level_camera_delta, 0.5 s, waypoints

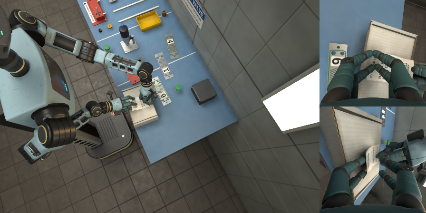R -158 1058 321, 77 57 30, 53 -82 21, 29, tips 18 -23 131, 19 22 131, -19 22 131, -19 -25 131. L -63 1079 341, 4 90 -43, -83 -21 -51, 0, tips 19 6 131, 19 -7 131, -19 -2 128, -19 11 131. Base. Camera 1180, 0 96 28, 100 0 0

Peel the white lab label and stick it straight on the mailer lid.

R499500499500500500502t500499500i500501500m500502500r500500499 L501505500501500500500t500497499i500503498m500499501r500492497 B500500500
